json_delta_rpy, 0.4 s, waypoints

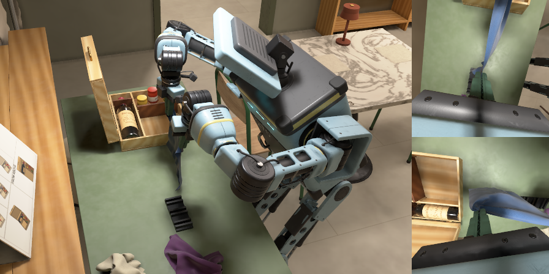R 402 -243 235, 6 -2 -100, -19 98 -3, 2. L 432 -46 238, 11 -28 -96, -98 14 -15, 2. Base. Camera 888 1020 1192, -35 -70 -62, -90 43 3

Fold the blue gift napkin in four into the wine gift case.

{"right": {"position": {"x": 37.9, "y": -5.0, "z": -25.6}, "rotation": {"roll": -2.7, "pitch": 0.4, "yaw": -3.8}, "grip": 0.04}, "left": {"position": {"x": 37.9, "y": -4.6, "z": -26.0}, "rotation": {"roll": -0.4, "pitch": -1.6, "yaw": 0.4}, "grip": 0.00}, "base": {"forward": 0.1, "left": 0.0, "turn_left": 0.0}}
